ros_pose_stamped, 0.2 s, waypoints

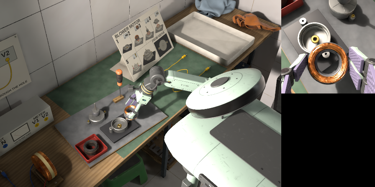R 621 -10 961, 29 40 -87, 81 -58 0, 71. Base. Camera -247 676 2148, 54 -47 -70, -65 -76 0
pose: {position: {x: 0.6208, y: -0.0096, z: 0.9609}, orientation: {x: -0.860, y: -0.441, z: -0.228, w: 0.115}}
gripper: {position: 0.0705}
base: {forward: 0.0000, left: 0.0000, turn_left: 0.000}

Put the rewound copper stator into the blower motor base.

pose: {position: {x: 0.6265, y: 0.0370, z: 0.9620}, orientation: {x: -0.859, y: -0.441, z: -0.230, w: 0.119}}
gripper: {position: 0.0589}
base: {forward: 0.0002, left: 0.0004, turn_left: 0.000}
